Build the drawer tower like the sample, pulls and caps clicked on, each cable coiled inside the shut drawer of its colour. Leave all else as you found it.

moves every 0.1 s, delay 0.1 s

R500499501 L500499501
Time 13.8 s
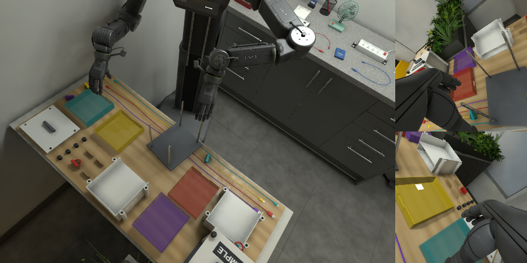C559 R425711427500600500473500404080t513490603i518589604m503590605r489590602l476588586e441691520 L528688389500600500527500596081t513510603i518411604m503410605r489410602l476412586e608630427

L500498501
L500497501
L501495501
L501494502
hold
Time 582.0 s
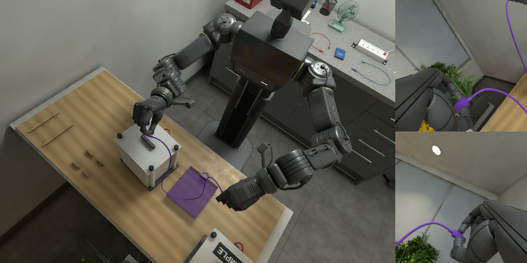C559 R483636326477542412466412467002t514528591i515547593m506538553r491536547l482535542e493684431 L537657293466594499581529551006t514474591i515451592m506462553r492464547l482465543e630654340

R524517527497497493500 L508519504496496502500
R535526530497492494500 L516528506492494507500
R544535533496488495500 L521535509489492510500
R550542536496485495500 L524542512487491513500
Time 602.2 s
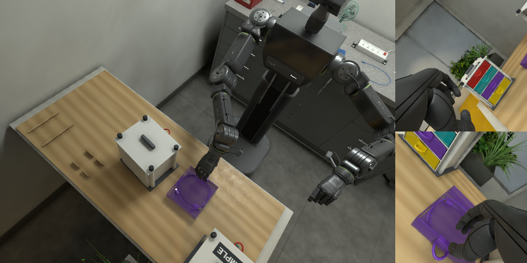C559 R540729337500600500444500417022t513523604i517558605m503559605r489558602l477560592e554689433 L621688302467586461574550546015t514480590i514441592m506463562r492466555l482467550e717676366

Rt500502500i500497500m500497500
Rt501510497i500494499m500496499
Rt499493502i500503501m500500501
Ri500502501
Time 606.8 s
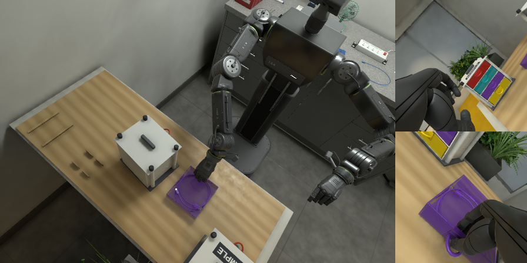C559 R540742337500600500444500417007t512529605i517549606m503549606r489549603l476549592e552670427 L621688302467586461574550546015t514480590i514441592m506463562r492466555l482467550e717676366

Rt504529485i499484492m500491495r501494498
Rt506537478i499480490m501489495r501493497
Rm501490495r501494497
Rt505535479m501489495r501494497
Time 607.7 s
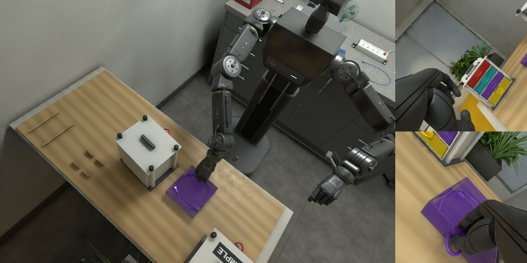C559 R540742337500600500444500417003t513532604i516548605m503547605r489546602l477543592e552670427 L621688302467586461574550546015t514480590i514441592m506463562r492466555l482467550e717676366

R500498502499500501500
R500497503497499502500
R501496503494496504500e489498508
R501494504492494505500t503534480e484499511
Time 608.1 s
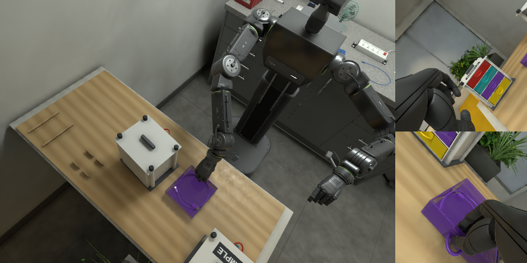C559 R540742337498600497446496416003t514532604i516549606m503547605r489546602l477543592e550669428 L621688302467586461574550546015t514480590i514441592m506463562r492466555l482467550e717676366

R501490504490493506500
R501485503489493506500
R501480503491495504500t502533480i500477488
R502477503494496503500
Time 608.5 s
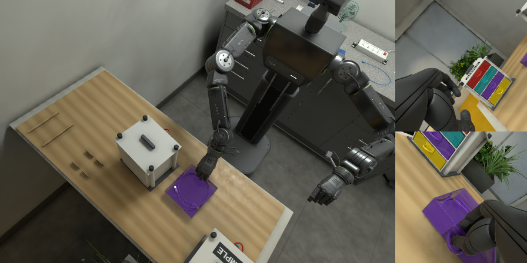C559 R540738337492599486453484413003t514533604i516550606m503548606r489546602l477543592e545668432 L621688302467586461574550546015t514480590i514441592m506463562r492466555l482467550e717676366

R501476502t501531482i500475488m501488494
R500478502498499501500
R500483502
R500489502
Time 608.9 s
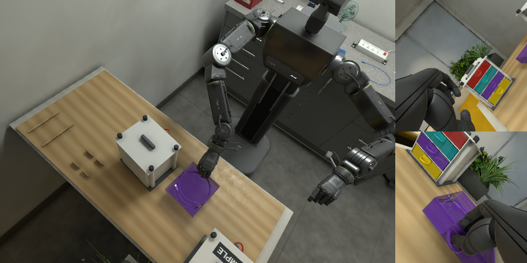C559 R540731337491598482455479413003t515534603i517551606m504548606r489546602l477543592e541663434 L621688302467586461574550546015t514480590i514441592m506463562r492466555l482467550e717676366

hold
Rt499530482i499474487m500488493
hold
hold
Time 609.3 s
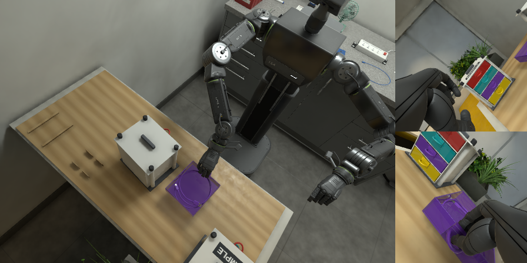C559 R540729337491598482455479413003t515534603i517551606m504548606r489546602l477543592e540662435 L621688302467586461574550546015t514480590i514441592m506463562r492466555l482467550e717676366

hold
R502497505
R505496508500500500500
R510494513501501499500e496491503
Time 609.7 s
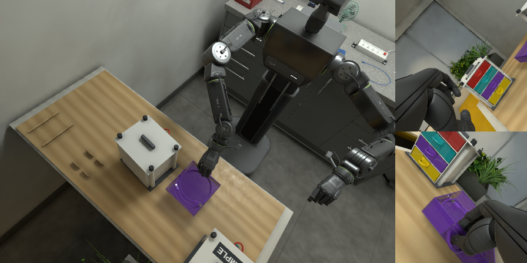C559 R540729338491598482455480413003t515534603i518550606m504548606r489546602l477543592e540662435 L621688302467586461574550546015t514480590i514441592m506463562r492466555l482467550e717676366

R514493519501502499500t498530483r501494497
R520491526502503498500
R524489532503503498500
R530488537504503497500e490483511
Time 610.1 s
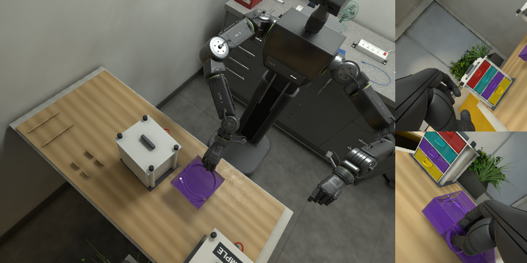C559 R546727344492598484453482414003t514533603i518550606m504548606r490546602l477543592e537658437 L621688302467586461574550546015t514480590i514441592m506463562r492466555l482467550e717676366

R532487540504504497500
R532487542504504496500
R529487543504504496500
R520488542504503497500e491487513
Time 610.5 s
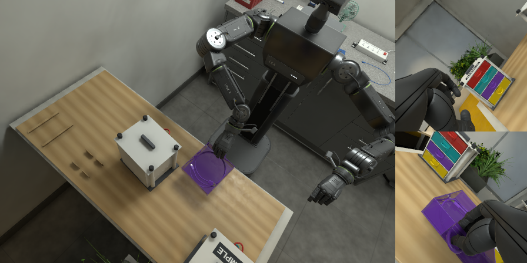C559 R557722358496599489448488415003t514533603i518550606m504548606r490546602l477543592e533652442 L621688302467586461574550546015t514480590i514441592m506463562r492466555l482467550e717675366

R511490541504503497500e489486517
R499492539t497530483
R488495538502502498500
R477497537
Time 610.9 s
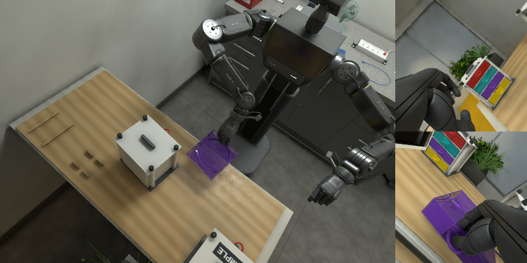C559 R559719373499600493445493417003t514533604i518550606m504548606r490546602l477543592e527648451 L621688302467586461574550546015t514480590i514441592m506463562r492466555l482467550e717676366

R469498536e480496538
R464498535e482495540
R462499534
R461499534
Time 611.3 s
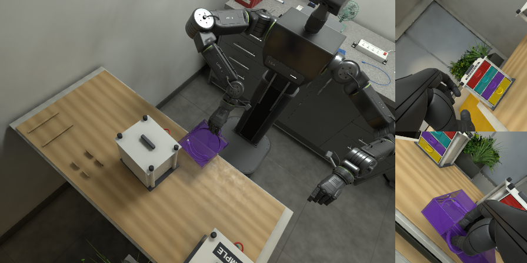C559 R549719384500600493444494417003t514533604i518550606m504548606r490546602l477543592e521647461 L621688302467586461574550546015t514480590i514441592m506463562r492466555l482467550e717676366

R462499534
R464499531
R468499528e494499537
R474499523t497530484
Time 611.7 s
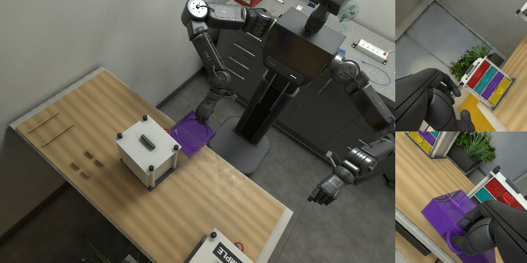C559 R535719395500600493444494417003t514533604i518550606m504548606r490546602l477544592e516647478 L621688302467586461574550546015t514480590i514441592m506463562r492466555l482467550e717676366

R480499519
R486499513
R491499509
hold
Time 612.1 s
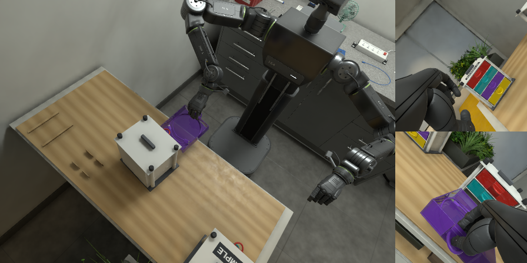C559 R528719401500600493444494417003t513532604i518549606m504548606r490546602l477544592e515647488 L621688302467586461574550546015t514480590i514441592m506463562r492466555l482467550e717676366

hold
R500499501500500501500
R500499501
hold
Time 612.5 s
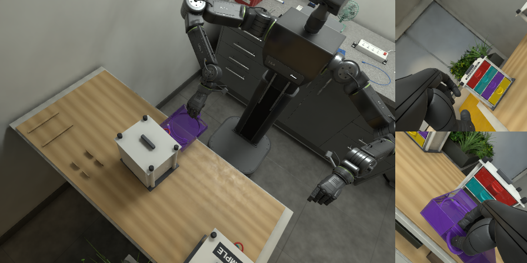C559 R527719401499600494444494417003t513532604i518549606m504548606r490546602l477544592e515647489 L621688302467586461574550546015t514480590i514441592m506463562r492466555l482467550e717676366

hold
R500499501
R500498500500501500500
R499498499501502499500
R498497498501503499500
R497498497501503499500
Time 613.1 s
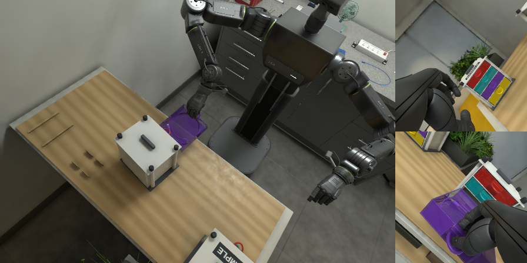C559 R527719401500600495443495418003t513532604i518549606m504548606r490546602l477544592e515647488 L621688302467586461574550546015t514480590i514441592m506463562r492466555l482467550e717676366

R496497496501503499500
R495498494500503499500t496530483
R494497493500502499500
R494498493
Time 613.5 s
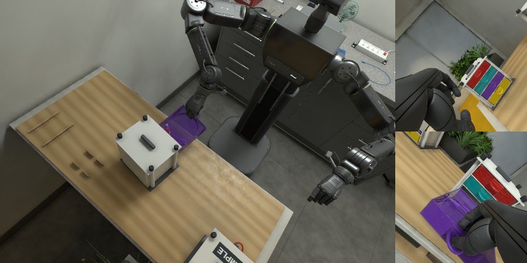C559 R526718399501600496440497420003t513532604i518549606m504548606r490546602l477544592e515646486 L621688302467586461574550546015t514480590i514441592m506463562r492466555l482467550e717676366

R494498494t497530483l500498499
R495499495
R497499497
R498499498
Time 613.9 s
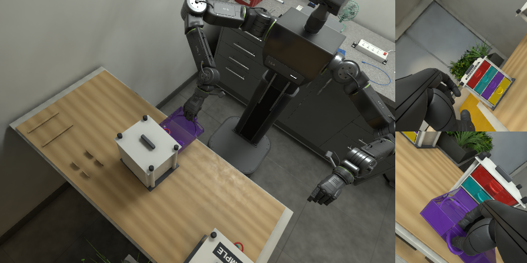C559 R524718396502600496440498420003t512532604i518549606m504548606r490547602l477543592e515646484 L621688302467586461574550546015t514480590i514441592m506463562r492466555l482467550e717676366

hold
hold
Rl502499500
hold
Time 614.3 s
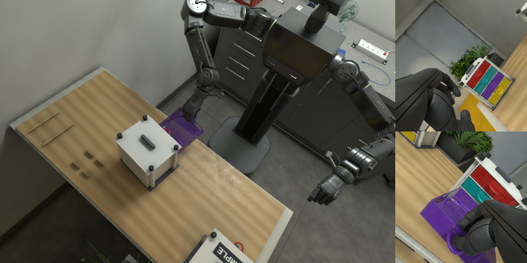C559 R523718396502600496440498420003t512532604i518549606m504548606r490546602l477543592e515646484 L621688302467586461574550546015t514480590i514441592m506463562r492466555l482467550e717676366

hold
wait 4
R501498500
hold
R500498499500500500500
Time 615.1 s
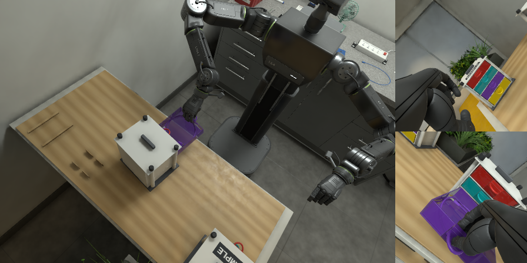C559 R523718395502600496440498420003t512532604i518549606m504548606r490547602l477543592e515646484 L621688302467586461574550546015t514480590i514441592m506463562r492466555l482467550e717676366

R500499499e501497495
R500499499500499500500
R500499499500498500500
R499498500500497500500
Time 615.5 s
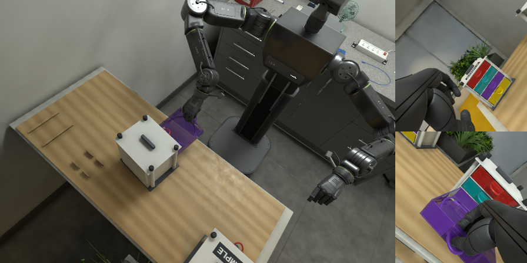C559 R523718395502600496440498420003t512532604i518549606m504548606r490547602l477543592e516645483 L621688302467586461574550546015t514480590i514441592m506463562r492466555l482467550e717676366

R497498501500496500500
R495499502499495501500
R495500503498495502500
R496500504497496503500
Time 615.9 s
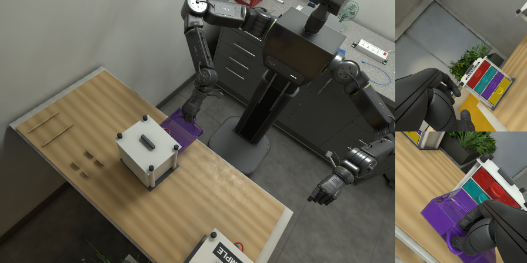C559 R522718395502600497443499418003t513532604i518549606m504548606r490546602l478543592e516645483 L621688302467586461574550546015t514480590i514441592m506463562r492466555l482467550e717676366

R498500504496497504500
R500500503495498505500t498530484i498475486
R501500502494499505500
R501500502495499505500
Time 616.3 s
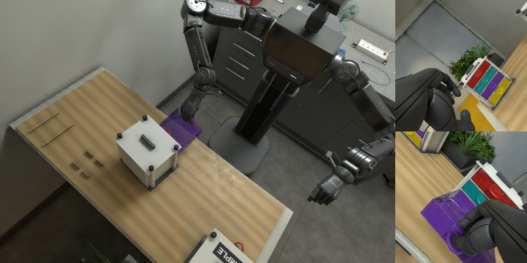C559 R521718395499600493447493415003t513532604i518549606m504548606r490546602l478543592e515647486 L621688302467586461574550546015t514480590i514441592m506463562r492466555l482467550e717676366

R501499502496500504500
hold
hold
hold
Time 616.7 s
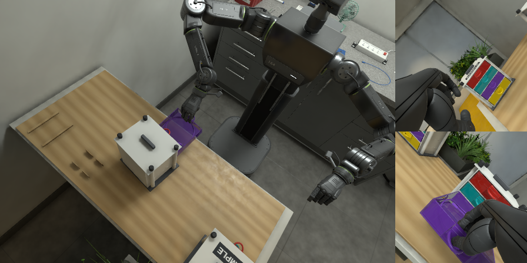C559 R521719395494599489447487416003t513532604i518549606m504548606r490546602l477543592e515649487 L621688302467586461574550546015t514480590i514441592m506463562r492466555l482467550e717676366

R500499501499499501500
hold
R500501502498499502500
R500502502497500503500
R500504502496500505500
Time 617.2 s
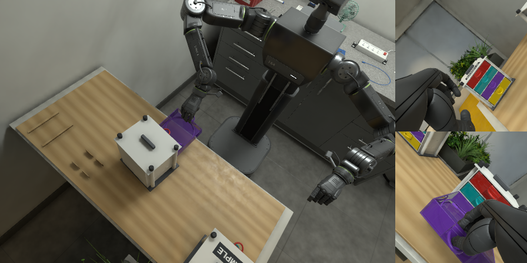C559 R521719395494599488448487416003t513532604i518550606m504548606r490546602l477543592e515649488 L621688302467586461574550546015t514480590i514441592m506463562r492466555l482467550e717676366

R499506501495500506500
R499508500494499506500
R498508500494499505500
R499506500495500504500
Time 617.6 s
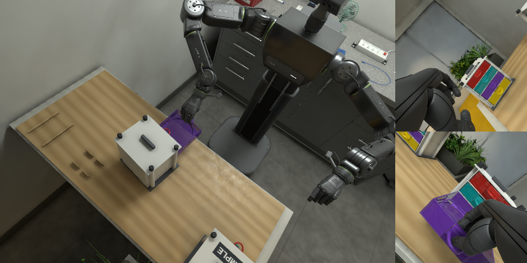C559 R520722395489598483449480416003t513532604i518550606m504548606r490546602l477543592e514652488 L621688302467586461574550546015t514480590i514441592m506463562r492466555l482467550e717676366

R499505500496500504500
R500503500496500503500
R500502500497500503500
hold
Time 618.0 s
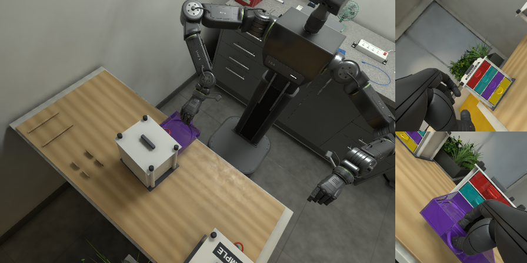C559 R520724395485596478450474417003t513532604i518550606m504548606r490546602l477543592e514656489 L621688302467586461574550546015t514480590i514441592m506463562r492466555l482467550e717676366

Ri498474486r501493496l502498499
R500499501
hold
hold
R499499500
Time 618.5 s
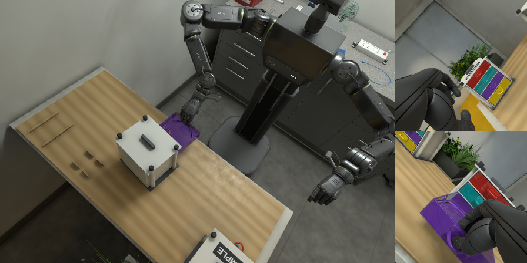C559 R519725394484596478451473418003t513532604i517549606m504548606r490546602l478543592e514656488 L621688302467586461574550546015t514480590i514441592m506463562r492466555l482467550e717676366

R498501499e501497493
R495503496e501499490
R492505492e500501491
R488505488
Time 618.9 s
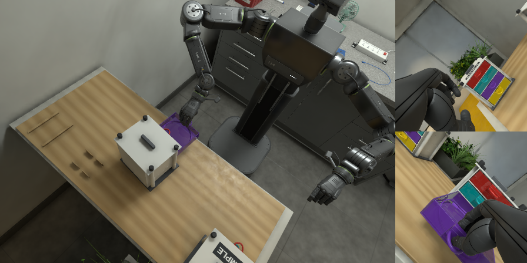C559 R518726393484596478450473418003t513532604i517549606m504548606r490546602l478543592e514656487 L621688302467586461574550546015t514480590i514441592m506463562r492466555l482467550e717676366

R484505485
R481503482
R481500481
R484499484
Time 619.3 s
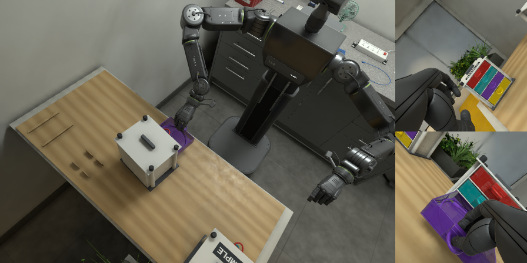C559 R512728387484596478451473418003t513532604i517549606m504548606r490546602l478543592e515657483 L621688302467586461574550546015t514480590i514441592m506463562r492466555l482467550e717675366

R488499488t498530484r501494497l500498499
R493499493
R497499497500500500500t498523489i499480490m500491495r500496498l500499499
Rt499508498i500493498m500497499r500499499l501500500
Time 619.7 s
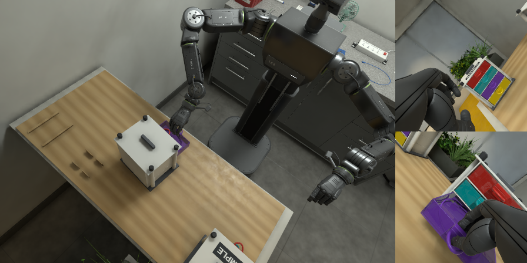C559 R508728383484596478451473418003t513532604i517549606m504548606r490546602l477542591e515657479 L621688302467586461574550546015t514480590i514441592m506463562r492466555l482467550e717675366

Rt500499500i500501500m500501500r500501500l501501500
R500499502500500500500t500499500r500501500l500501500
Rt499499500i500502500m500502500r500502500l500502500
Rt499498500i500502500m500502500r500502500l500503500
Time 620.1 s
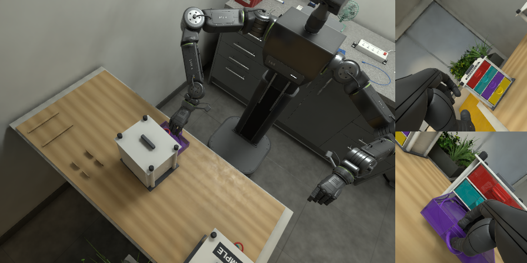C559 R508728382484596478450473417008t514530604i518552606m503549606r490548602l478543591e515657478 L621688302467586461574550546015t514480590i514441592m506463562r492466555l482467550e717675366

Rt499495499i500504499m500505499r500505500l500507500
Rt499495499i500503499m500504499r500505500l500508500
Rt499496500i500501499
Rt500499501i500499500l499506500
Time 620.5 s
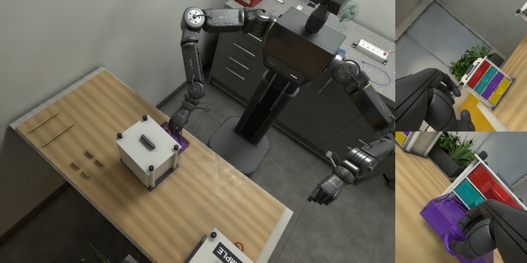C559 R508728383484596478450473417016t513526604i518555605m503554605r490553602l478551591e515657478 L621688302467586461574550546015t514480590i514441592m506463562r492466555l482467550e717675366

R501499501t500499501r500501500
R501497501
R501493501
R502489504499501501500e500494501
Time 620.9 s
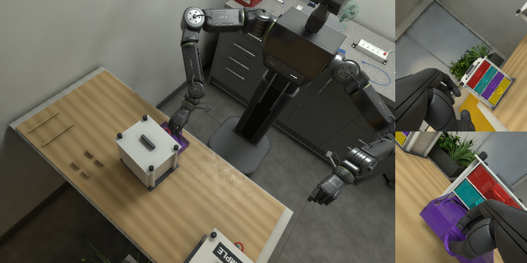C559 R508727383484596478450473417016t513525604i518554605m503554605r490554602l477555591e515657478 L621688302467586461574550546015t514480590i514441592m506463562r492466555l482467550e717675366

R505486507497503502500e499494507
R511488513494505503500e498502512
R517492519492508504500e497509516
R521499525489510506500e499518515
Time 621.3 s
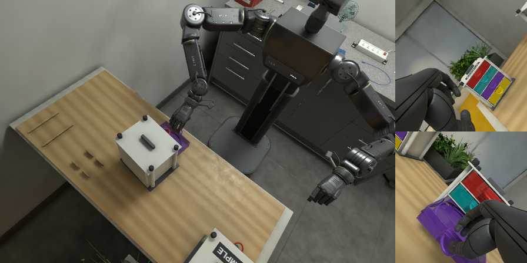C559 R510723385481595475448468421016t513525605i518554605m503554605r490554602l477556591e515655481 L621688302467586461574550546015t514480590i514441592m506463562r492466555l482467550e717676366

R523503527488511508500e499521513
R522504525489510507500e500519508
R518504520491508506500
R512503513494506504500
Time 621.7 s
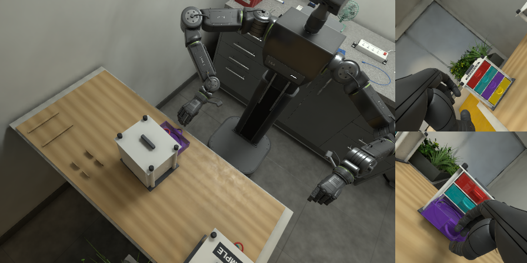C559 R517724394469589466442454433016t513525605i518554605m503554605r490554602l477556591e515661486 L621688302467586461574550546015t514480590i514441592m506463562r492466555l482467550e717676366

R506502507
hold
R501500502
hold
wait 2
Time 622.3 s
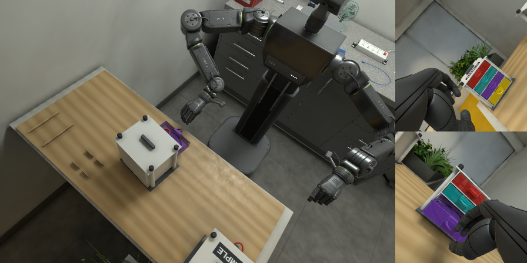C559 R520725396466587464441450437016t513525605i518554605m503554605r490554602l477556591e515665486 L621688302467586461574550546015t514480590i514441592m506463562r492466555l482467550e717676366

R500502501
R499506500
R498512499
R497515497
R493516493
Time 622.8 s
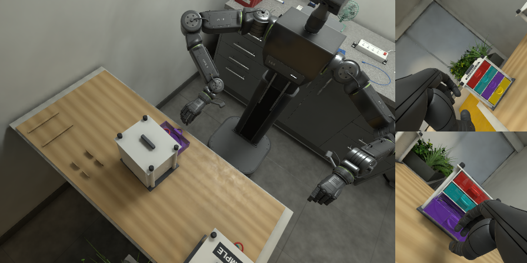C559 R519727396466587464441450437016t513525605i518554605m503554605r490554602l477556591e515666486 L621688302467586461574550546015t514480590i514441592m506463562r492466555l482467550e717676366

R488513489
R484509484e502503486
R480504480e502499484
R478500478e502497483
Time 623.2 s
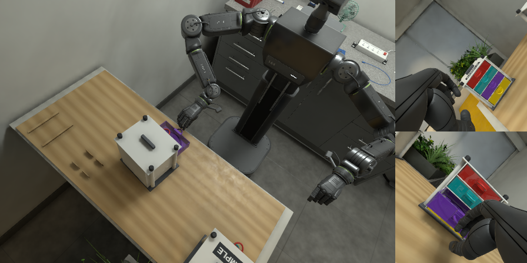C559 R515732391466587464441450437016t513525605i518553605m503554605r490554602l477556591e516668481 L621688302467586461574550546015t514480590i514441592m506463562r492466555l482467550e717676366

R477499478
R478499478
R479499480
R483499483m500499501
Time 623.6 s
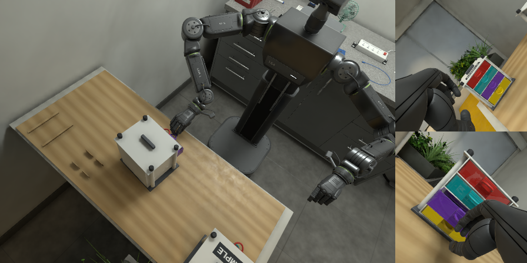C559 R507732382466587464441450437016t513525605i518553605m503554605r490554602l477556591e517668476 L621688302467586461574550546015t514480590i514441592m506463562r492466555l482467550e717676366

R486500487
R490500490m500499500
R493500493
R495500496e502499492
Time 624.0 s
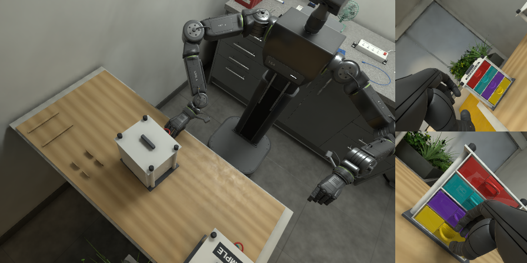C559 R502732378466587464440450437016t513525605i518553605m503553606r490554602l477556591e517668473 L621688302467586461574550546015t514480590i514441592m506463562r492466555l482467550e717676366

hold
R499500499
hold
Ri500502500m500502501
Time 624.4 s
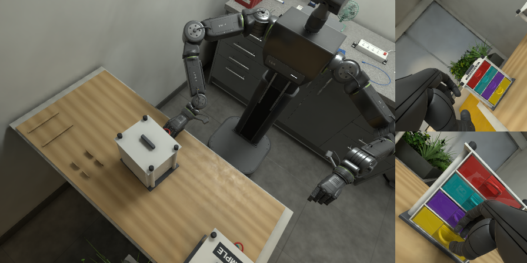C559 R501732377466587464441450437014t513525605i518552605m503552605r490554602l477556591e518668472 L621688303467586461574550546015t514480590i514441592m506463562r492466555l482467550e717675366

Rm500503501
hold
Ri500503501
R501500502i500504501m501504501
R504500505
R510499511m501504501
R515498517t500497500i500504500m500505501r500503500l500503500
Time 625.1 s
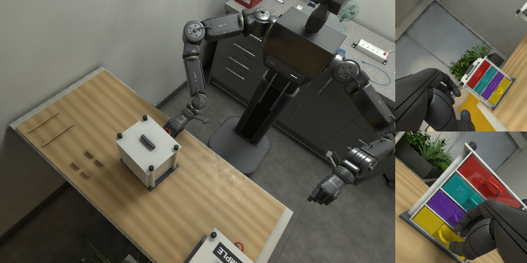C559 R502732377466587463440450437016t513525605i517554605m504554605r490554602l477556591e518668472 L621688302467586461574550546015t514480590i514441592m506463562r492466555l482467550e717676366

R522494524t500492500i500507500m500508500r500508500l500509500
R526491528t500487500i500512500m499511500r500510500l500513500e495494519
R529487531t500489500m500509499r500511500l500509500e495491520
R530486532l500505500e496492520
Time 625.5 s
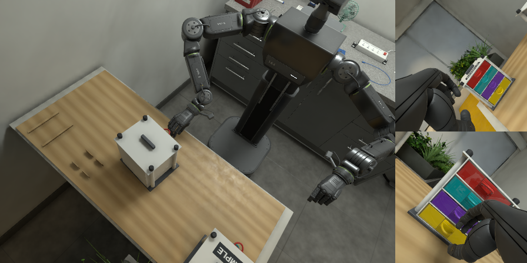C559 R508730384466587463441450437032t513518605i518562606m504563606r490561602l477564592e516667478 L621688302467586461574550546015t514480590i514441592m506463562r492466555l482467550e717675366

R527486529l500503500e497495519
R523488525m500501500r500502500e498497516
R516491518t500499500e499498510
R510494511e499497506
